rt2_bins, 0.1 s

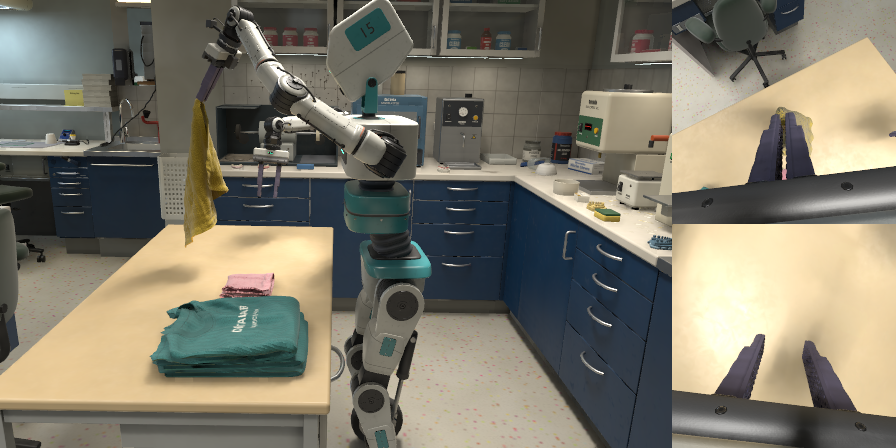R 405 -313 1002, 10 24 -97, 99 -8 9, 49. L 578 -19 1369, 49 -21 -85, -39 -92 0, 5. Base. Camera 281 1729 1442, -6 -96 -26, -100 6 2

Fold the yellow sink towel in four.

0 128 128 128 128 128 128 158 128 128 128 128 128 128 241 128 128 128
